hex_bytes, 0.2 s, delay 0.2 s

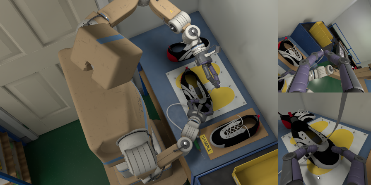R 122 1596 659, 33 46 82, 90 12 -42, 34, tips 0 -26 131, 0 25 130. L 161 1291 609, 39 30 -87, -43 -77 -47, 0, tips 0 5 147, 0 -9 148. Base. Camera 1660, -11 90 41, 99 12 0

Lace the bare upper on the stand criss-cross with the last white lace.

7AF7BD6EC7A861F599C458007E67FF8008158007BD79D60F8317E9792FFF800800800800800800800800800
